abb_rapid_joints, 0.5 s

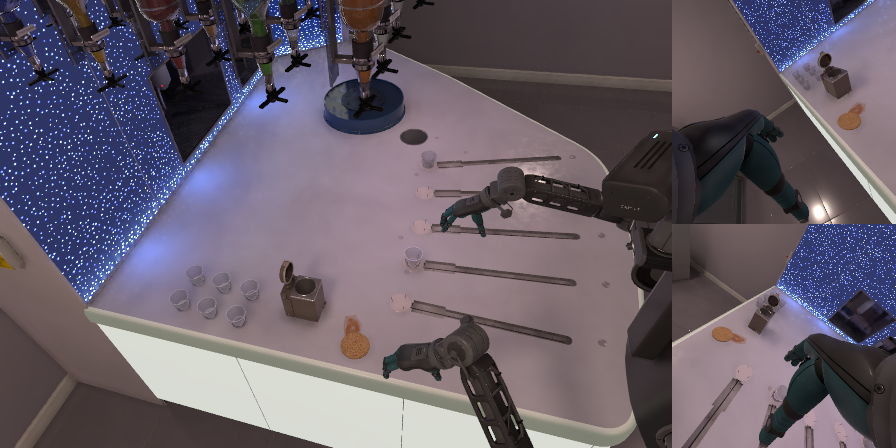R joints -25 53 29 119 55 -68 8, 435 -481 370, 0 0 -100, 100 0 0, 96, tips 15 -12 123, 21 106 124, 4 106 125, -13 107 122. L joints 23 2 -39 111 -8 -99 37, 501 7 370, 0 0 -100, -100 0 0, 96, tips 15 12 123, 21 -106 124, 4 -106 125, -13 -107 122. Torso joints 696. Base. Camera 442 554 1453, 25 -65 -72, -96 -28 -8
T_ROB_R: MoveAbsJ [-24.9,53.1,29.1,119.0,54.9,-67.9,8.2], vmax, fine, tool0;
T_ROB_R: g_MoveTo 96.0;
T_ROB_R: Set_thumb [14.9,-12.0,123.1];
T_ROB_R: Set_index [21.1,105.6,124.2];
T_ROB_R: Set_middle [3.9,106.3,125.3];
T_ROB_R: Set_ring [-12.6,106.7,121.6];
T_ROB_L: MoveAbsJ [23.1,1.6,-38.9,110.6,-7.6,-98.6,37.1], vmax, fine, tool0;
T_ROB_L: g_MoveTo 96.0;
T_ROB_L: Set_thumb [15.0,12.0,123.1];
T_ROB_L: Set_index [21.1,-105.6,124.2];
T_ROB_L: Set_middle [4.0,-106.2,125.3];
T_ROB_L: Set_ring [-12.6,-106.9,121.5];
Set_torso [695.7];
Set_base [0.0,0.0,0.0];

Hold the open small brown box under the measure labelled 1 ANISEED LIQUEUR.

T_ROB_R: MoveAbsJ [-24.8,53.2,29.1,118.9,55.0,-67.9,8.2], vmax, fine, tool0;
T_ROB_L: MoveAbsJ [23.2,1.6,-38.8,110.5,-7.5,-98.7,37.0], vmax, fine, tool0;
Set_base [112.6,0.0,0.0];
